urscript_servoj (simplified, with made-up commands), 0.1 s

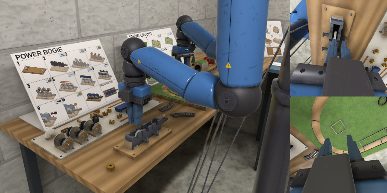R joints 39 -9 120 0 -112 1, 305 -400 117, 0 0 -100, -64 -77 0, 40. L joints -22 -13 119 0 -106 95, 327 118 89, 0 0 -100, 96 -28 -1, 12. Torso joints 818. Base. Camera 33 772 460, 34 -86 -37, -93 -37 0
right: servoj([0.6871, -0.1503, 2.0980, 0.0003, -1.9482, 0.0096])
right: rq_move(147)
left: servoj([-0.3760, -0.2353, 2.0844, -0.0013, -1.8552, 1.6649])
left: rq_move(223)
set_torso([0.818])
set_base([0.000, 0.000, 0.0000])

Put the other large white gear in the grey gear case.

right: servoj([0.6859, -0.1493, 2.0967, -0.0001, -1.9482, 0.0106])
left: servoj([-0.2944, -0.1453, 2.0025, -0.0020, -1.8619, 1.5836])
left: rq_move(206)
set_base([0.000, 0.000, 0.0001])
